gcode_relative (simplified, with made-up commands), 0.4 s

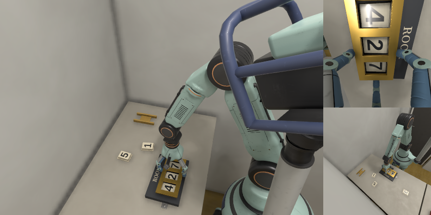R 318 36 46, -6 -1 -100, 97 -23 -6, 100, tips 0 -63 147, 51 26 147, -48 25 147. Base. Camera 26 543 920, 42 -61 -67, -83 -56 -2

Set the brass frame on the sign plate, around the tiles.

G91 G1 X-1.1 Y0.0 Z-5.7 A0.4 B-0.4 C-0.4 S85.3
M100 (thumb) 0.0 -1.9 0.9
